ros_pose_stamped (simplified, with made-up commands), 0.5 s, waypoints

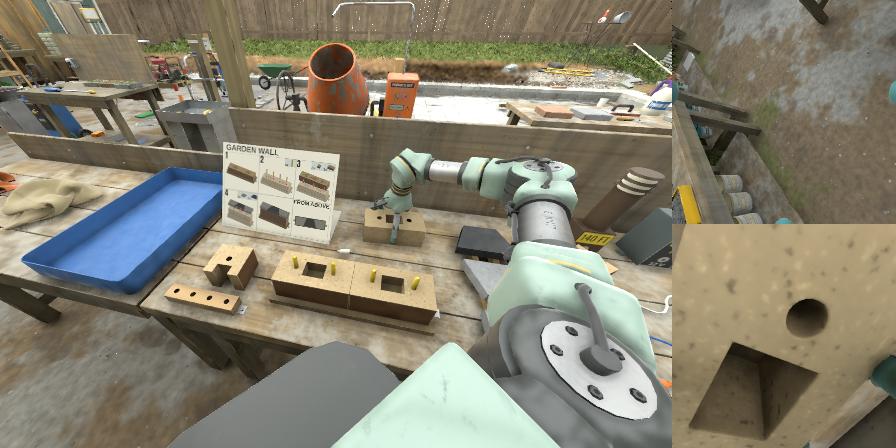R 498 -551 850, 14 -13 -98, 74 -64 19, 97, tips 0 -83 144, 28 32 144, -31 32 146. L 376 568 1167, 67 47 -57, 37 -88 -29, 142, tips 0 82 146, 71 -41 147, -71 -41 147. Base. Head -33 41. Camera 98 -49 1372, 63 -41 -66, -55 -84 0
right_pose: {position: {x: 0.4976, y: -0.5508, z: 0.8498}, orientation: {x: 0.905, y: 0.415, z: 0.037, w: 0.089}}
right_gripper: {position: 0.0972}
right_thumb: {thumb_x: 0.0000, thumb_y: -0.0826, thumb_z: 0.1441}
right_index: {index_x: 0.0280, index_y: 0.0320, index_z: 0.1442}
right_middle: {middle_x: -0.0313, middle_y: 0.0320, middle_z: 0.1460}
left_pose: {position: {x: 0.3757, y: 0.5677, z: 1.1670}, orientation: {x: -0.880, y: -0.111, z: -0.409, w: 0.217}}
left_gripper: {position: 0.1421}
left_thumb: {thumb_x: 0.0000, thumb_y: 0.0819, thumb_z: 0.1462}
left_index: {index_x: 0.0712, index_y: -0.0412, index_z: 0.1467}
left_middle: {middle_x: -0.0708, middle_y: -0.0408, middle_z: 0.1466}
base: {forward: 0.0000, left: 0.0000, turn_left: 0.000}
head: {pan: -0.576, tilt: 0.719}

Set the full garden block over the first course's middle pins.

right_pose: {position: {x: 0.4965, y: -0.5496, z: 0.8880}, orientation: {x: 0.910, y: 0.406, z: 0.036, w: 0.078}}
right_gripper: {position: 0.0779}
right_thumb: {thumb_x: 0.0000, thumb_y: -0.0395, thumb_z: 0.1505}
right_index: {index_x: 0.0070, index_y: 0.0038, index_z: 0.1353}
right_middle: {middle_x: -0.0123, middle_y: 0.0068, middle_z: 0.1400}
left_pose: {position: {x: 0.3743, y: 0.5689, z: 1.1668}, orientation: {x: -0.879, y: -0.111, z: -0.410, w: 0.216}}
left_thumb: {thumb_x: 0.0000, thumb_y: 0.0827, thumb_z: 0.1461}
left_index: {index_x: 0.0705, index_y: -0.0407, index_z: 0.1466}
left_middle: {middle_x: -0.0707, middle_y: -0.0407, middle_z: 0.1467}
base: {forward: 0.0001, left: 0.0000, turn_left: 0.000}
head: {pan: -0.575, tilt: 0.719}
